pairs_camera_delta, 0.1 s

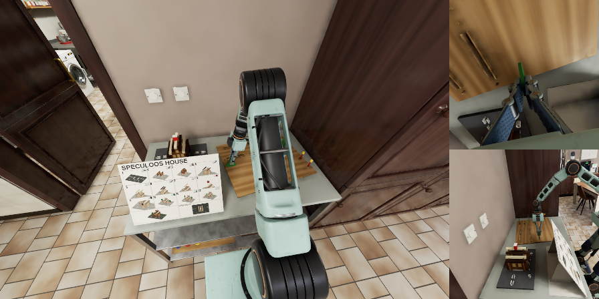R 41 66 872, -17 73 66, 22 68 -70, 6. Base. Camera 743, 0 -72 -70

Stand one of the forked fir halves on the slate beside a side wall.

position x=+0 y=+0 z=+0 grip=-6 | base forward=+1 left=+34 turn_left=-0.1
